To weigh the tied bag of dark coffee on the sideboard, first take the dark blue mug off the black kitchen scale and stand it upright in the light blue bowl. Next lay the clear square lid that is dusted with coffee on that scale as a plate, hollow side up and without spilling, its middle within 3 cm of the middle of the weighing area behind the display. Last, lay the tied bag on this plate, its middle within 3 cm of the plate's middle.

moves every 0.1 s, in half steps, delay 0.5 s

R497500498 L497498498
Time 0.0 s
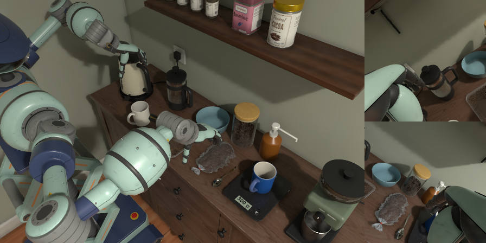C544 R504669388500600500574500567096t515488623i521606624m504606625r487607622e429632309 L442659485500600500427500432096t515512623i521394624m504394625r487393622e369618529

hold
Ri501500500r500489501
Ri502500500m501500500r500458494
Ri502500500m502500500r502437467
Rm502500500r503449447
Rr502478457
Rr501496479
Rr500499493
Rr500500495
R499498497
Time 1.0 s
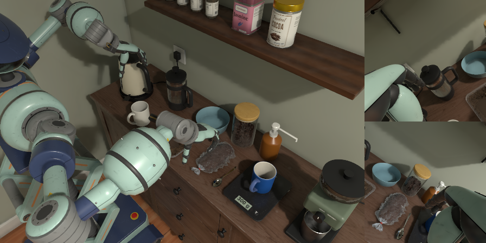C544 R504669388500600500574500567096t515488623i523605624m506606625r489543590e429632309 L442659485500600500427500432096t515512623i521394624m504394625r487393622e369618529

R505496499499500497500
R515494502499500495500
R525490506497500493500 L498500499
R535486508496502491500
R547484512498504487500e570534531
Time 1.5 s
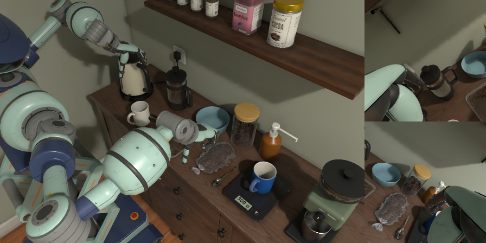C544 R504669388500600500574500567096t515488623i523606624m506606625r490540566e429632309 L442659485500600500427500432096t515512623i521394624m504394625r487393622e369618529

R554482515498504485500
R562478517498506485500
R567478517498510485500
R570478519502514482500
R571482518503516483500
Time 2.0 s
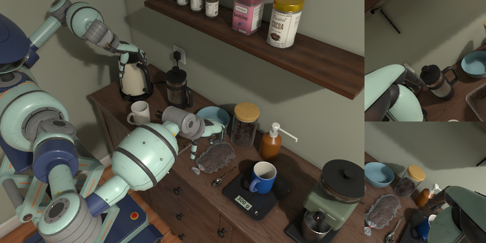C544 R514666391509600498575495566096t515488623i523606624m506606625r490540566e436634312 L442659485500600500427500432096t515512623i521394624m504394625r487393622e369618529

R573486514504518486500
R574492510506522490500 L498498496
R571502506508526491500e570578581
R568514504509528494500e564584584
R562528498510530499500e558588589
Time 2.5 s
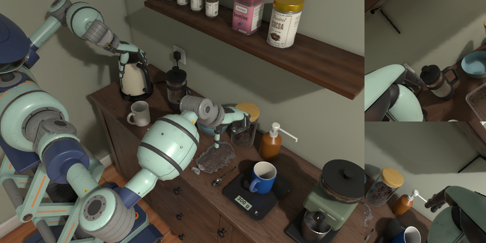C544 R535660396522598496581484557096t515488623i523606624m506606625r490540566e452643321 L442659485501600500427500432096t515512623i521394624m504394625r487393622e369618529

R555540494510532504500e550582591
R545556492509532508500e541578591
R536564491508530510500e531574587
R529570492506530513500e524568587
R520574491505528515500e518560581
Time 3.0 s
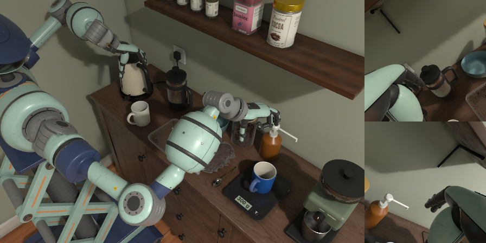C544 R555664398524597498592478532096t515488623i523606624m506606625r490540566e466660337 L442659485501600500427500432096t515512623i521394624m504394625r487393622e369618529

R511572493503524514500e513550574
R503570495503522514500e509544569
R499560497502518513500e507534561
R497550498500514512500e507524554
R495538497499510509500e506516544
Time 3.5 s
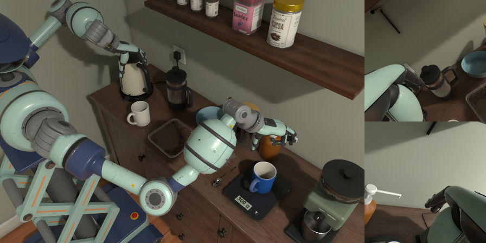C544 R563681397513599500599487507096t515488623i523606624m506606625r490540566e472677354 L442659485500600500427500432096t515512623i521394624m504394625r487393622e369618529

R495524497500506504500e505508534
R495510497
hold
hold
hold
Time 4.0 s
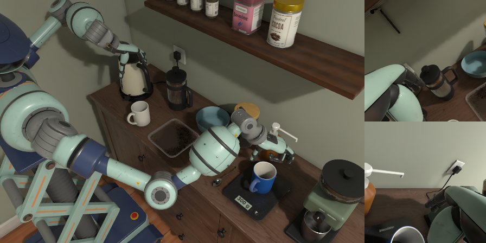C544 R563697396501600500600499491096t515488623i523606624m506606625r490540566e472686363 L442659485500600500427500432096t515512623i521394624m504394625r487393622e369618529

hold
R495500497502502501500
R493498496
R493498496500500500500
hold
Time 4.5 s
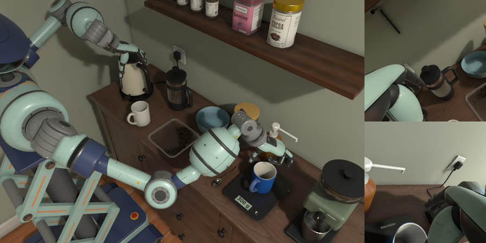C544 R563698396500600500600500490096t515488623i523606624m506606625r490540566e471687364 L442659485500600500427500432096t515512623i521394624m504394625r487393622e369618529

R497500498
hold
R497504498
R497516498
R497530498
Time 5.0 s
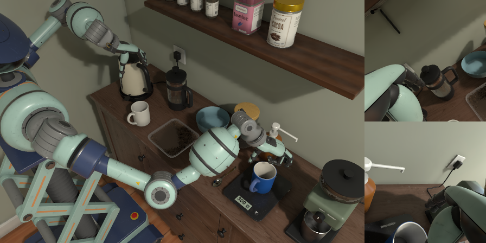C544 R562698396500600500599500490096t515488623i523606624m506606625r490540566e471687364 L442659485500600500427500432096t515512623i521394624m504394625r487393622e369618529

R495540497
R495548497
R495550497
R497546498
R497538498
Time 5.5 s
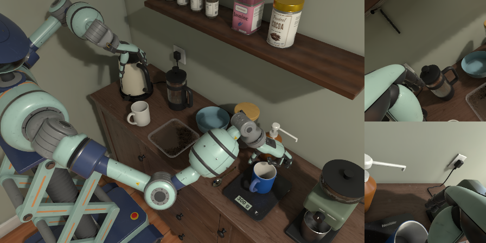C544 R562702396500600500599500490096t515488623i523606624m506606625r490540566e470689363 L442659485500600500427500432096t515512623i521394624m504394625r487393622e369618529

R495528497503500499500
R495514497
R495502497500500500500
R497498498
Rt500502501i500495501m500498500
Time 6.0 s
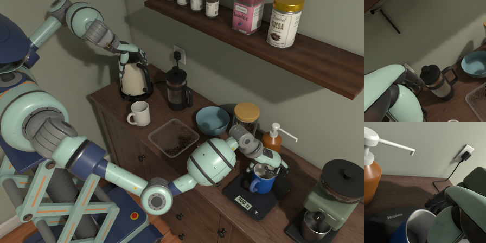C544 R562715396500600500599500490096t515488623i523606624m506606625r490540566e467694362 L442659485500600500427500432096t515512623i521394624m504394625r487393622e369618529

Rt500505501i500491501m500494500
Rt500508501i500489501m500491500
Rt500498500i501490500m500490500
Ri501490500m500490500
Ri500490500m500489500
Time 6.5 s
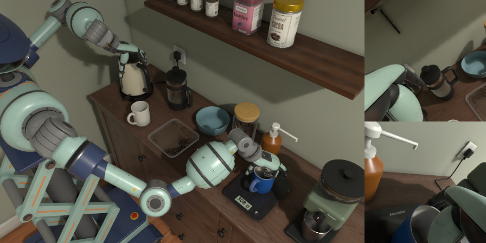C544 R562716396500600500599500490096t515488623i523604625m506606625r490540566e466695362 L442659485500600500427500432096t515512623i521394624m504394625r487393622e369618529

Ri500495500m500489500
Ri500501500m500495500
Rt500506502i499500500m501500500
Rt500520504i499494500m500495499r500501499
Rt500531503i499487499m500488498r500500497
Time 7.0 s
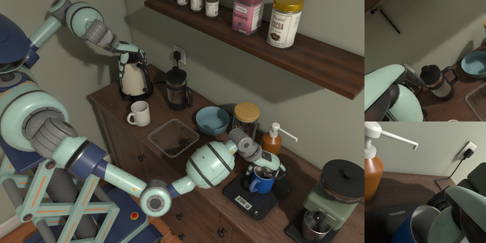C544 R562716396500600500599500490086t515488623i524588625m506591625r490540566e466695362 L442659485500600500427500432096t515512623i521394624m504394625r487393622e369618529

Rt501537502i499482499m499482497
Rt501530501i499481498m500481496r500500497
Rm500480496r500500497
hold
Rr500500497
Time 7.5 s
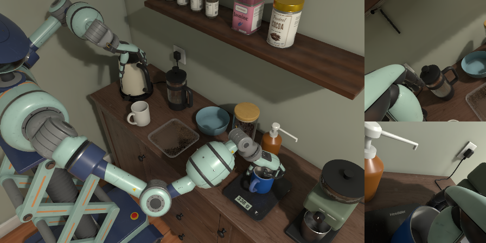C544 R562716396500600500599500490073t515499625i524587625m506588625r490540564e466695362 L442659485500600500427500432096t515512623i521394624m504394625r487393622e369618529

hold
Ri498481498r500501497
R498496496
R498490496e510484522 Le503506507
R497482498r500501498e510476522 L497500498e505502508
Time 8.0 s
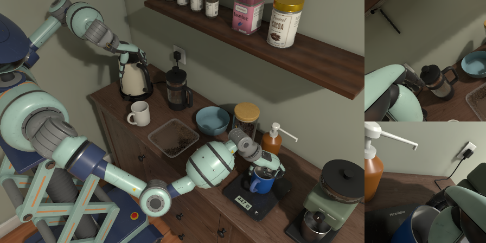C544 R562716396500600500599500490072t515500625i524586625m506588625r490540560e466695362 L442659485500600500427500432096t515512623i521394624m504394625r487393622e369618529

R497472498e510470522 L497500498e505498508
R495468497e510466522 Le506498509
R495460497e510460522 Le506496509
R497458498e510456522 Le506492509
R497458498e510456522 Le506492509
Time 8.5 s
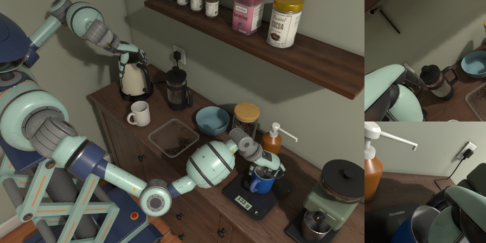C544 R562714396500600500599500490072t515500625i524586625m506588626r490542556e466693362 L442659485500600500427500432096t515512623i521394624m504394625r487393622e369617529

R497456498e510454522 Le506492509
R495456497e510454522 Le506492509
R495458497e510454522 Le506492509
R495460497e510456522 Le505492508
R495464497e510460522 Le505494508
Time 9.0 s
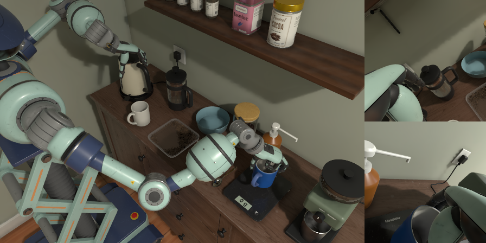C544 R562704396500600500599500490072t515500625i524586625m506588626r490542556e466684362 L442659485500600500427500432096t515512623i521394624m504394625r487393622e370612531

R497468498e511466523 L495498497e503496507
R497472498t501525501r500501500e510470525 Le501498505
R495478497e510478525
R495484497e510482522
L498498496
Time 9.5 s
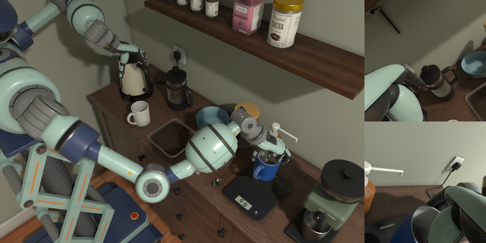C544 R562694396500600500599500490072t515500625i524586625m506587626r490542556e466673361 L442659485500600500427500432096t515512623i521394624m504394625r487393622e372607532

R497494498
hold
hold
R495496497
hold
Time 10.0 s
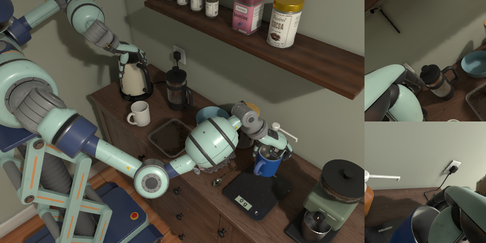C544 R562689396500600500599500490072t515500625i524586625m506587626r490543556e466668361 L442659485500600500427500432096t515512623i521394624m504394625r487393622e373605532

R484498507500498500500
R471500520500492500500
R454504537500486500500
R440506552500482500500
R428510564502480501500
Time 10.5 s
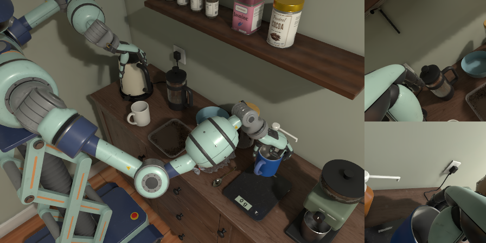C544 R562689396500600500599500490072t515500625i524586625m506587626r490543556e466668361 L442659485500600500427500432096t515512623i521394624m504394625r487393622e373605532

R423510568502478501500
R422510570500476500500
R419510570499476502500
R422510570501476503500
R422510570502476501500 L497498498
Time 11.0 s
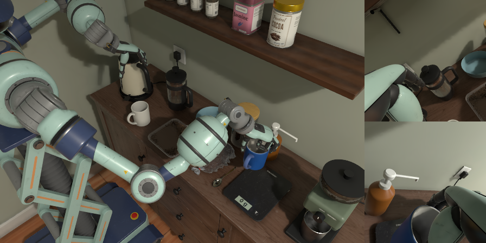C544 R550691408500600500600500503072t516500625i524586625m506587626r490543556e461675360 L442659485500600500427500432096t515512623i521394624m504394625r487393622e372605532

R422510570500476500500
R423510572500476500500
R434510577502474501500
R446510584502474501500
R469508593500482500500t501524501i498480498m499481497
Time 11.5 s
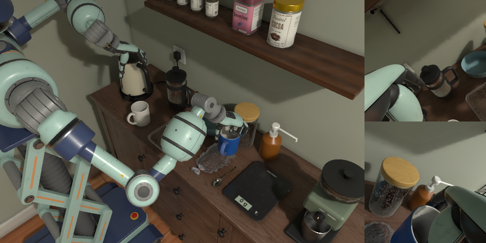C544 R529695428500600500597500526072t516500625i524586625m506587626r490543556e456682362 L442659485500600500427500432096t515512623i521394624m504394625r487393622e372605532

R491508600500492500500
R511506601
R528504597
R534502586
R534502575
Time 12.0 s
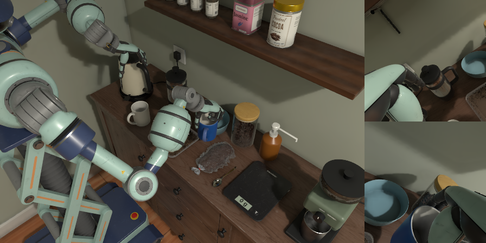C544 R513700454500600500588500547072t516500625i524586625m506587626r490543556e455687373 L442659485500600500427500432096t515512623i521394624m504394625r487393622e372605532

R527500556t499524501
R516498535
R507496516
hold
R498496496
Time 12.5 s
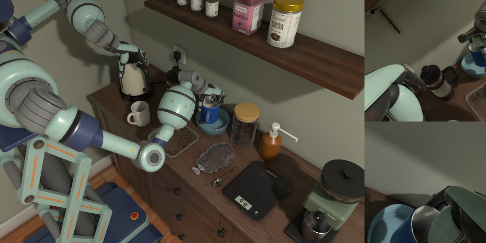C544 R521702477499600500588501548072t516499625i523586625m505587626r490543556e459682398 L442659485500600500427500432096t515512623i521394624m504394625r487393622e372605532

hold
hold
hold
hold
R498494496
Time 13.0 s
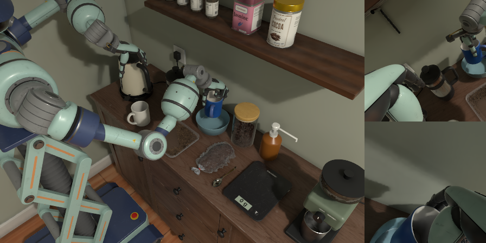C544 R523702483500600500588500547072t515499625i523586626m505587626r490543556e460680403 L442659485500600500427500432096t515512623i521394624m504394625r487393622e372605532

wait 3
R495514497
R494532494
R494548494
R497552498
R496546500
R497530498
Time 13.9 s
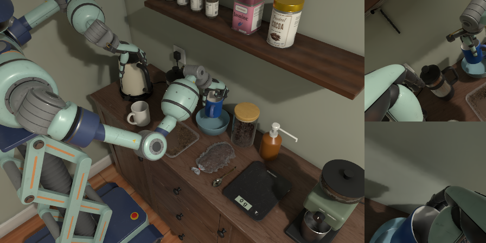C544 R523704483500600500588500547072t515499625i523586626m505587626r490543556e459681402 L442659485500600500427500432096t515512623i521394624m504394625r487393622e372605532

R498520496
R498518496t499518501i499485499m501486497
Rt500506501i500495500m500495500
R497498498t501500500i500501500m500501500
Rt501500500
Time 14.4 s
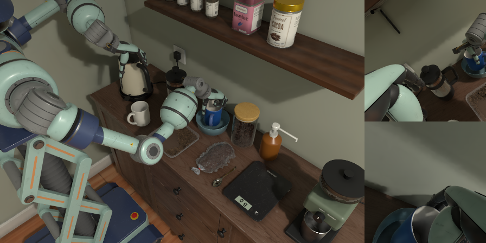C544 R523717482500600500588500548072t515499625i523586626m505587626r490543556e456685401 L442659485500600500427500432096t515512623i521394624m504394625r487393622e372605532

Rt500500501i500501500m500501500
Rt499500501
Rt499499500i500502500m500502500
Rt500496499i500508500m500508499r500499503
Rt500494498i499510500m500512498r500498506
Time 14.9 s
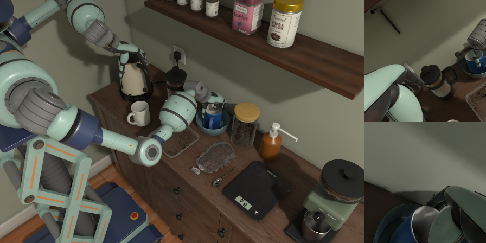C544 R523720482500600500588500547076t516497625i524588626m506589626r490543556e455686401 L442659485500600500427500432096t515512623i521394624m504394625r487393622e372605532

Rt500493498i500510500m500509499r500497507
Ri500504500m501503500r500499506
Rt500499500r500500504
Rt500503501i500498500
Rt500504501r500500502
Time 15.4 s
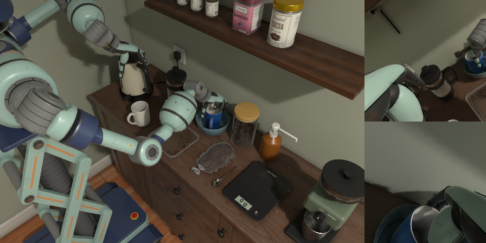C544 R523719482500600500588500547092t515491624i524597626m506598626r490542559e455686401 L442659485500600500427500432096t515512623i521394624m504394625r487393622e372605532

hold
R497496498t500502501
R497480498
R498460496t500502501
R498434496
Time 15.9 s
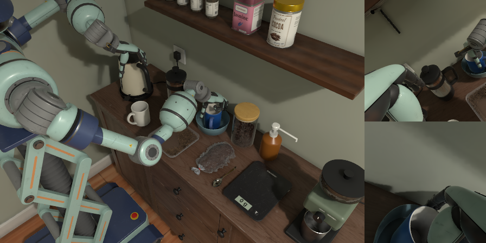C544 R523719482500600500588500547095t515490624i523600626m507601626r490540566e455686401 L442659485500600500427500432096t515512623i521394624m504394625r487393622e372605532

R493420493500498500500i500499500m500499500e526468516
R467430477504494493500t500504500i500495500m500495500
R440456461509492489500t500507500i500492500m500492500
R419490448511488486500t500510500i500490500m500490500
R409516442513486482500t500510500i500490500m500490500
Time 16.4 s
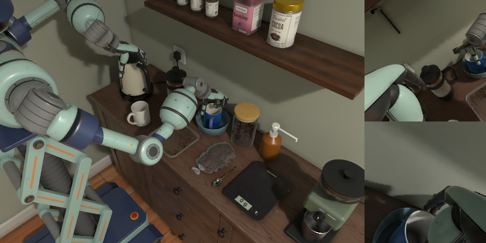C544 R523711482500600500588500547093t515493624i523600626m507601626r490540566e457684401 L442659485500600500427500432096t515512623i521394624m504394625r487393622e372605532

R406528440513486482500t500510500i500490500m500489500
R407528441513486482500t500508500i500496500m500495500
R409530442513486482500t500503500i500497500m500496500
R406532443513486482500t500502500
R409536442513488482500i500498500m500497500
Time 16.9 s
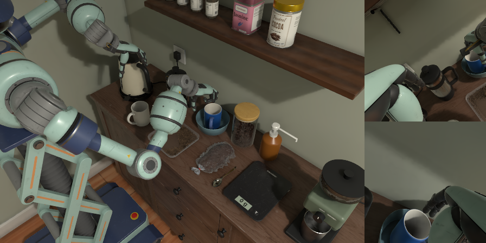C544 R507702472512599509583485555071t515503625i523588626m506590626r490540566e452691383 L442659485500600500427500432096t515512623i521394624m504394625r487393622e372605532

R412544444515490483500t500510499i500494499m500494499r500500498
R417554447514496485500t500501500i501500500m500500499r500499500e401504432
R422560452513500487500m500502500r500499500e389506451
R430560457513500487500i500503500r500500501
R441556462510500487500
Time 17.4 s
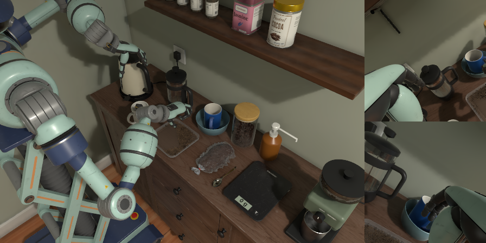C544 R481712456528593526569462562056t515511625i523582626m506582626r490540566e431697352 L442659485500600500427500432096t515512623i521394624m504394625r487393622e372605532

R456542473507500493500
R471526482505500496500
R485514491
hold
hold
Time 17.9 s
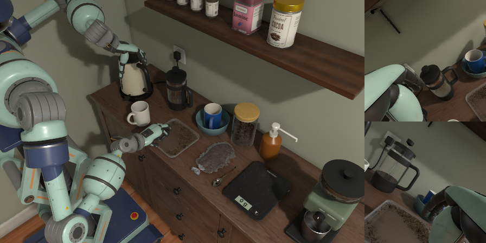C544 R463725446538585536563448558055t515512625i524582625m506582625r490540566e397697336 L442659485500600500427500432096t515512623i521394624m504394625r487393622e372605532

hold
hold
hold
hold
R500500500
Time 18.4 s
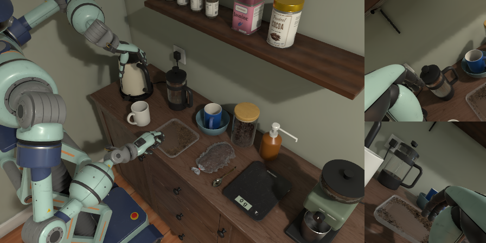C544 R460729444539584537562446557056t515512625i524582625m506582625r490540566e388696336 L442659485500600500427500432096t515512623i521394624m504394625r487393622e372605532

hold
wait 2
R497514498
R498530499
R498540499
R498540499
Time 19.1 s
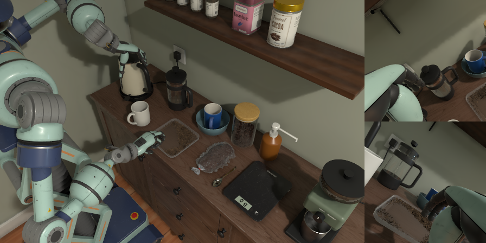C544 R460729444539584537562446557056t515512625i524582625m506582625r490540566e389696336 L442659485500600500427500432096t515512623i521394624m504394625r487393622e372605532

R498532499
R498524499
R498518499
R498516499
R497512498
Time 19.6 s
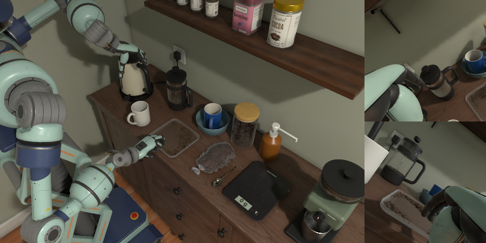C544 R460737444539584537562446557056t515512625i524582625m506582625r490540566e384698339 L442659485500600500427500432096t515512623i521394624m504394625r487393622e372605532

hold
R498508499499502502500m500496500
hold
Rm500495500
Rm500495501
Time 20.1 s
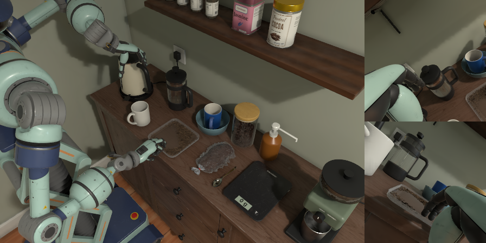C544 R460741444540583538561445557057t515512625i524583625m506585625r490540566e382699342 L442659485501600500427501432096t515512623i521394624m504394625r487393622e372605532

Rt500501500m500499501
R496498495i500499500m500499500
R494490494t500507499i500496500m500496499r500500498
R494488494m500496499r500500497e537502492
R493492493t500508499i500495500m500496500r500500497e531502495
R493494493t500499500i500499500m500500501r500500502e522504502
